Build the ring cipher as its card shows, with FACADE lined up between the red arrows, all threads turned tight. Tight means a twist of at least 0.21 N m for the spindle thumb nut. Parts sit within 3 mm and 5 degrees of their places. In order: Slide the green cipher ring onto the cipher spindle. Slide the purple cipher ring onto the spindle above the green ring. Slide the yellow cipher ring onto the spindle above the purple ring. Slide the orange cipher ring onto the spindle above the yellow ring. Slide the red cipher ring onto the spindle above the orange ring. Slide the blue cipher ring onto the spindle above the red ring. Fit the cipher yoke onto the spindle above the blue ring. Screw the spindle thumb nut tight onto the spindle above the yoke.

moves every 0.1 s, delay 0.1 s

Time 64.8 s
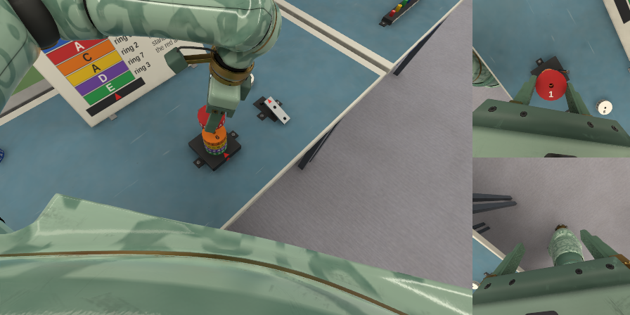C564 R618591279500600500533500406110e636535208 L486599322469595501503500600056e431544324 E512564

hold
L500500500
hold
hold
L500510500
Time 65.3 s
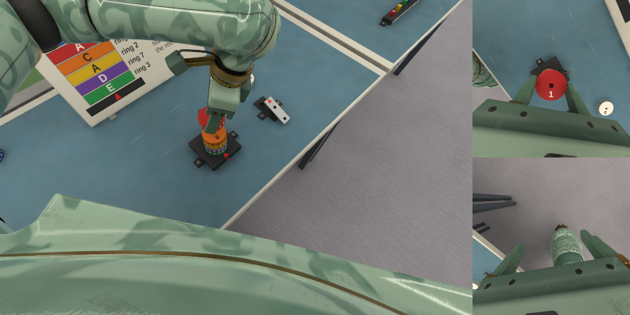C564 R618591279500600500533500406110e636535208 L486600322469595501503500600056e431545324 E512564

L500521500
L500524499
L500522499
L500515499
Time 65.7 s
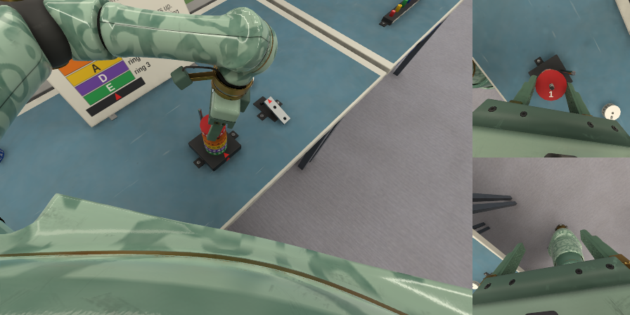C564 R618591279500600500533500406110e636535208 L486609322469595501503500600056e431551323 E512564

L500508499
L500503500
L500501500500500499500
hold
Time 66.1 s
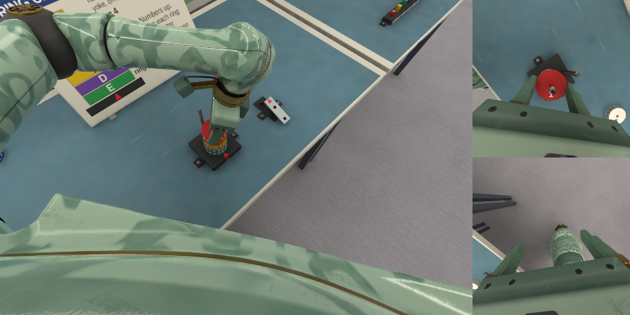C564 R618591279500600500533500406110e636535208 L486612322469595501503500600056e431555322 E512564

hold
E502499
E519488
E548470
E580450
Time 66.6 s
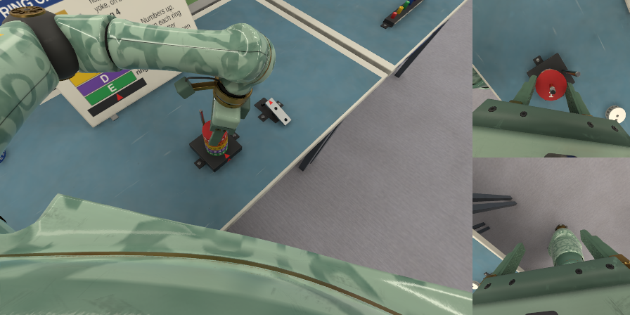C563 R619591276500600500531500405110e635535205 L488612322469595501505500600056e432556323 E514564

E602436
E606434
E590444
E558464
